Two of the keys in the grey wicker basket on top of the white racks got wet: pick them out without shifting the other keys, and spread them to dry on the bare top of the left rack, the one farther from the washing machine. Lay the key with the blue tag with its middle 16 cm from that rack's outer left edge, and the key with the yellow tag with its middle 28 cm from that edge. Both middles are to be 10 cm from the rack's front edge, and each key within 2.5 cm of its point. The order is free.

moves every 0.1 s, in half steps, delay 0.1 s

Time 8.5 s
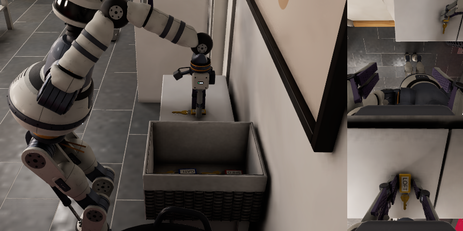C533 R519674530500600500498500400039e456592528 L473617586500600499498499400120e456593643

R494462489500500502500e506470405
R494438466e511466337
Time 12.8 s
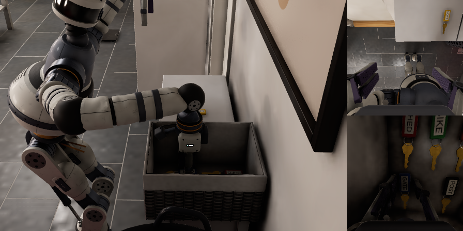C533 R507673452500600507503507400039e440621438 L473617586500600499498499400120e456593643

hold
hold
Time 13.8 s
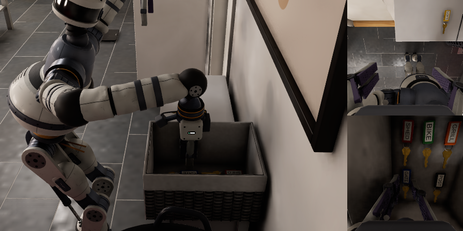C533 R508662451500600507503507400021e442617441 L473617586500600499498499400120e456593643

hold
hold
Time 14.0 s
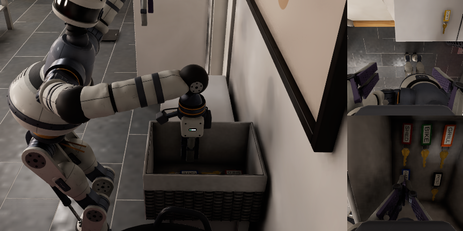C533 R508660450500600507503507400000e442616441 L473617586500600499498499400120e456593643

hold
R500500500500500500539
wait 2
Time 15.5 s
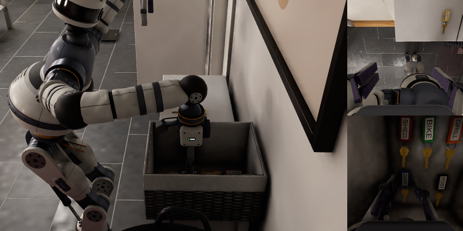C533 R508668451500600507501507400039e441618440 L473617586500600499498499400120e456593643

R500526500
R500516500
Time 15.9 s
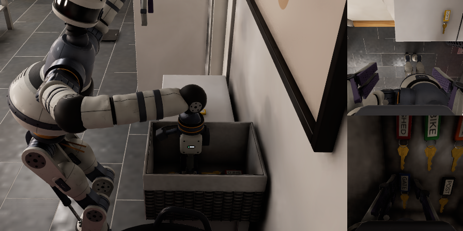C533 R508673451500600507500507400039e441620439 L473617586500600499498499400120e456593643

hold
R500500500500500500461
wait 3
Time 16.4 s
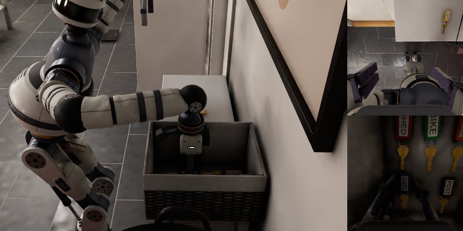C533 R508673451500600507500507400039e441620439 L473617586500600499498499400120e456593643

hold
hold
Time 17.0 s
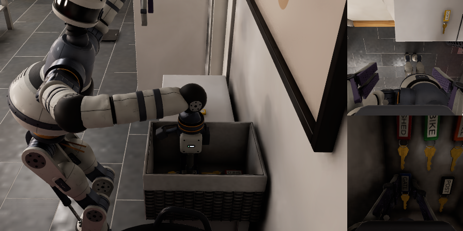C533 R508671451500600507500507400027e441620439 L473617586500600499498499400120e456593643

R506446491
R506456491
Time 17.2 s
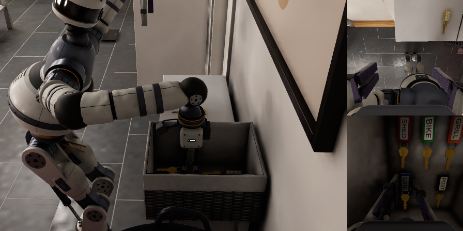C533 R508667450500600507500507400027e441618440 L473617586500600499498499400120e456593643

R503472494500500500500
hold
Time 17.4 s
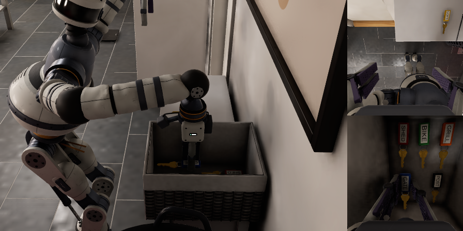C533 R509662449500600507500507400027e442616441 L473617586500600499498499400120e456593643

R500496500
hold
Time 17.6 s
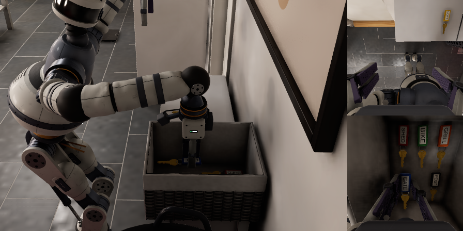C533 R509660449500600507500507400027e443615442 L473617586500600499498499400120e456593643

hold
R500482498
R502458498
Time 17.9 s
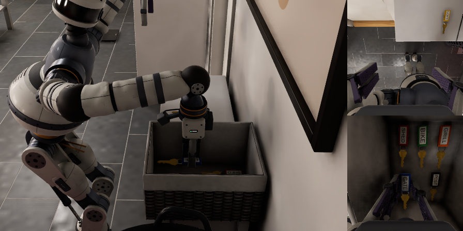C533 R509660449500600507500507400027e443615442 L473617586500600499498499400120e456593643

R504424501e516476521
R505402507
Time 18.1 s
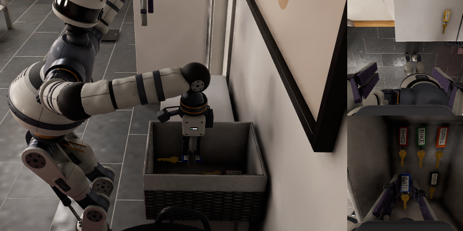C533 R509656449500600507500507400027e443614443 L473617586500600499498499400120e456593643

R507396530
R510404557
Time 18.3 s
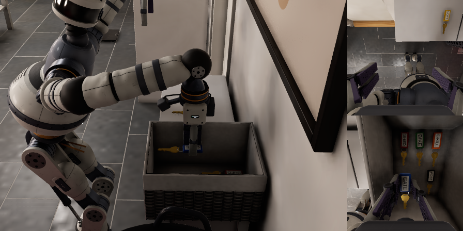C533 R509647449500600508500508400027e445611446 L473617586500600499498499400120e456593643

R512436588498502502500
R512468608
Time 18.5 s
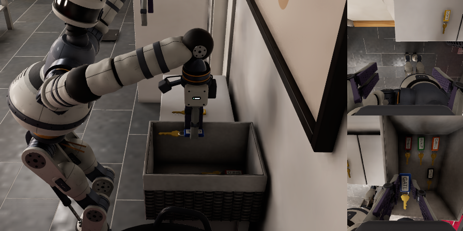C533 R510637454500600507500507400027e448606451 L473617586500600499498499400120e456593643

R512496620500502500500
R511508622502502498500e518488526
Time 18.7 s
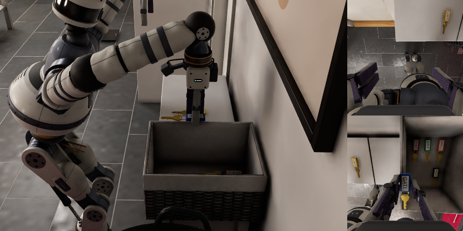C533 R511633464500600506499506400027e450602455 L473617586500600499498499400120e456593643

R511522622
R512534620504502501500
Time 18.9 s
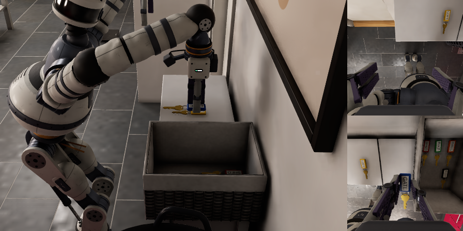C533 R513634476500600505498505400027e451600458 L473617586500600499498499400120e456593643

R510542618
R511548614
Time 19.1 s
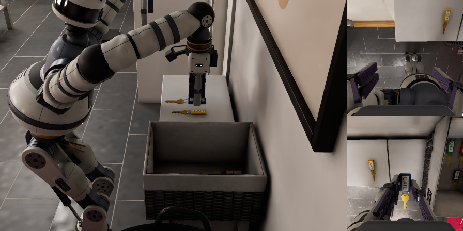C533 R514637488500600506498506400027e453599461 L473617586500600499498499400120e456593643

R509552614e533502539
R509554614e537506544
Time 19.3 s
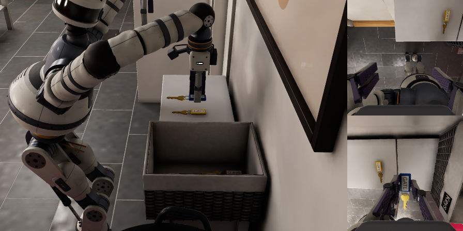C533 R515641499500600506498506400027e456598466 L473617586500600499498499400120e456593643

R509552614e537506550
R509552614e538506558
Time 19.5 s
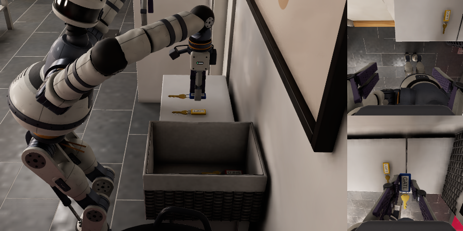C533 R516646510500600506497506400027e460599470 L473617586500600499498499400120e456593643

R509550616e538506566
R511552616e539512573
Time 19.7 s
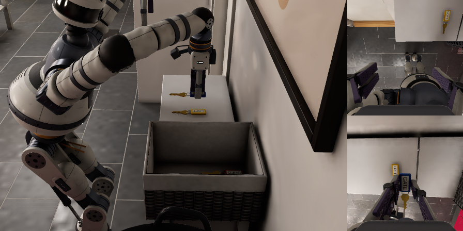C533 R517651521499600506497506400027e464599476 L473617586500600499498499400120e456593643

R511550616e536516578
R509550614e533522582
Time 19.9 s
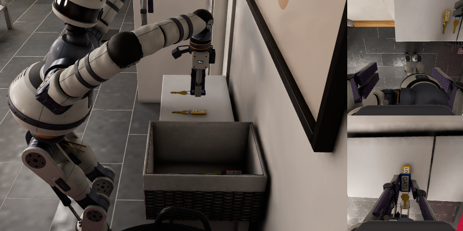C533 R517656533499600506498506400027e468600484 L473617586500600499498499400120e456593643

R509550605
R507550593
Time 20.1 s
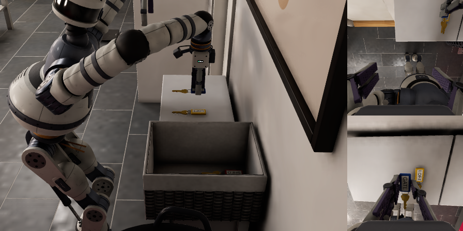C533 R518661544499600506497506400027e471602492 L473617586500600499498499400120e456593643

R505554568
R504554545
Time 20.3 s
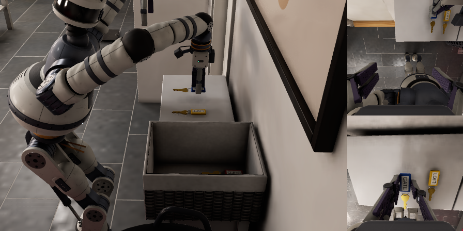C533 R519666553499600506497506400027e474605500 L473617586500600499498499400120e456593642

R504538523
R500522510500500498512
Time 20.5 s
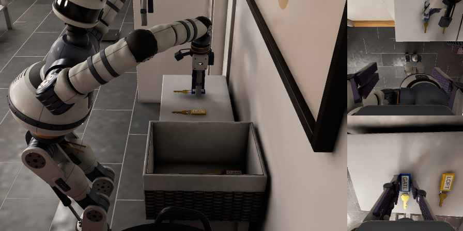C533 R519671558499600507498507400027e475607504 L473617586500600499498499400120e456593643

hold
R500504500
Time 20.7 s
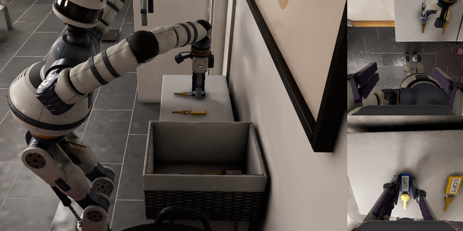C533 R520674559500600507498507400027e476608505 L473617586500600499498499400120e456593643

hold
hold
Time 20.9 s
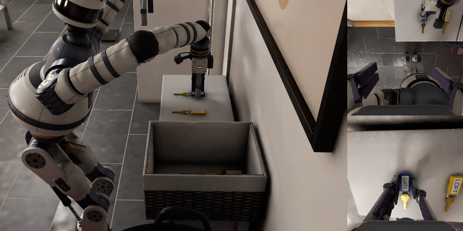C533 R519674560500600506498506400029e476608505 L473617586500600499498499400120e456593643

hold
hold
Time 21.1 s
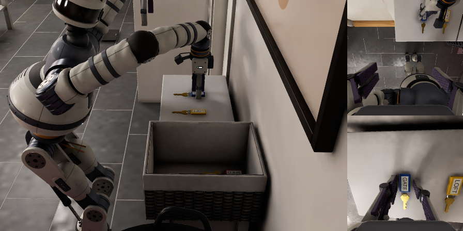C533 R520674559500600507498507400039e476608505 L473617586500600499498499400120e456593643

hold
R498482498
R500462492500500500531
R501438476e489480482
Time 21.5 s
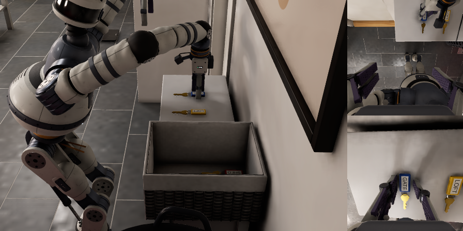C533 R520673559500600507498507400039e475608505 L473617586500600499498499400120e456593643

R500426459500500500540
R498422447500500500540
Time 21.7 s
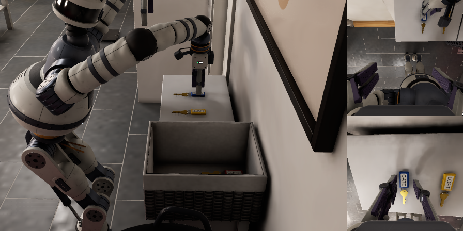C533 R520668558500600507498507400039e474606503 L473617586500600499498499400120e456593643

R498430445500500502540
R498448455500500502540
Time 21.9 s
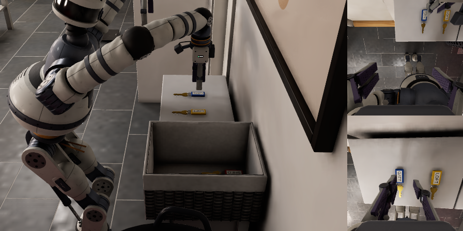C533 R519660553501600507498507400045e472603500 L473617586500600499498499400120e456593643

R500466469500500502540
R499482486498500500540
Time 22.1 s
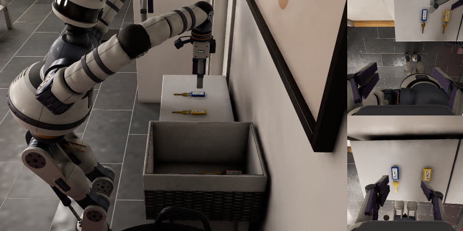C533 R519654548500600508498508400079e471600497 L473617586500600499498499400120e456593643

hold
R500500500
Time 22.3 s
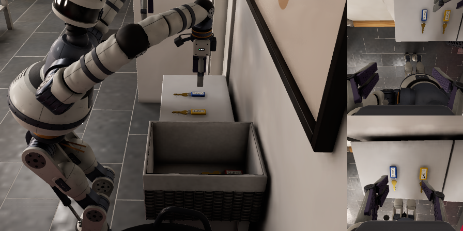C533 R519652546500600507498507400085e470600496 L473617586500600499498499400120e456593643

hold
hold
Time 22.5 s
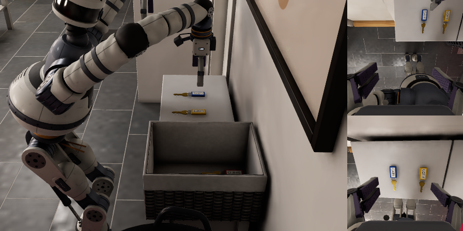C533 R519651546501600507498507400119e470599496 L473617586500600499498499400120e456593643

hold
hold
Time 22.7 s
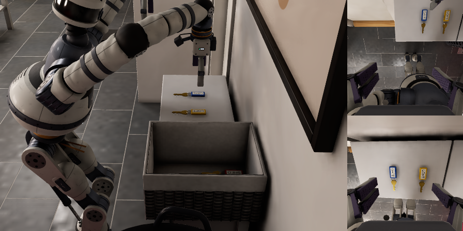C533 R519652546500600507498507400119e470600496 L473617586500600499498499400120e456593643

hold
hold
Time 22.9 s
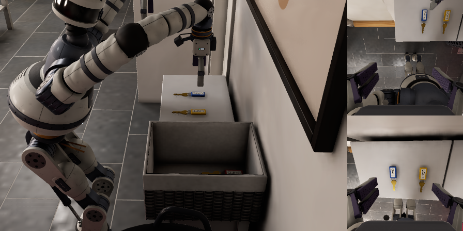C533 R519652546500600507498507400119e470600496 L473617586500600499498499400120e456593643

hold
hold
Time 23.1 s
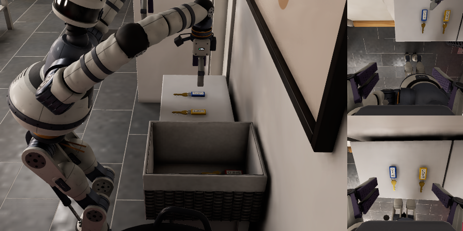C533 R519652546500600507498507400119e470600496 L473617586500600499498499400120e456593643

hold
hold
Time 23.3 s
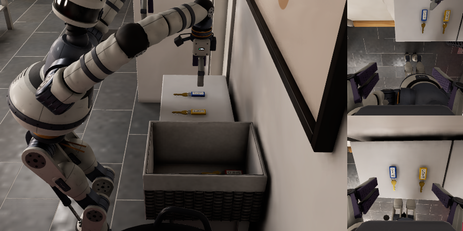C533 R519652546500600507498507400119e470600496 L473617586500600499498499400120e456593643

done
